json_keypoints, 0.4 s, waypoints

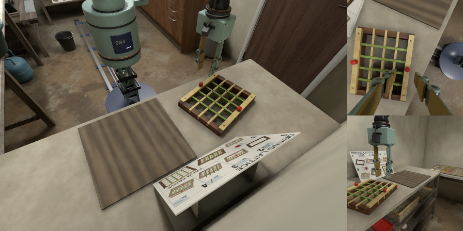R 628 251 167, 1 0 -100, -96 -28 -1, 57. Camera 1128 -228 680, -51 32 -80, 49 87 3
{"arm": {"points": [627.0, 250.7, 287.0, 665.4, 261.5, 167.5, 591.5, 240.1, 166.5]}}

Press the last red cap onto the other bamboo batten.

{"arm": {"points": [669.8, 262.7, 354.6, 736.2, 281.9, 234.5, 603.4, 243.1, 234.6]}}
